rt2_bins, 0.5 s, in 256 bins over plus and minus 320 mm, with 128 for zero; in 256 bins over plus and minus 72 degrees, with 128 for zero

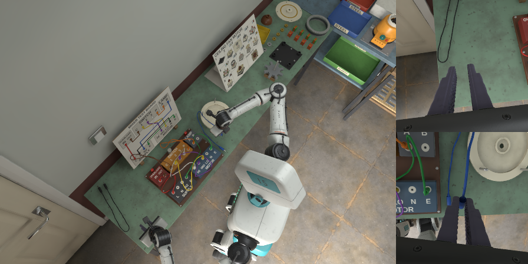R 345 -340 166, 0 -15 -99, -38 -92 14, 11. L 491 281 212, 49 -13 -86, -25 -97 0, 20. Base. Camera 245 379 1825, 12 -37 -92, -91 -41 5

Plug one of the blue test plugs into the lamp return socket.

0 165 143 127 110 66 126 254 128 128 128 128 128 128 214 128 128 128
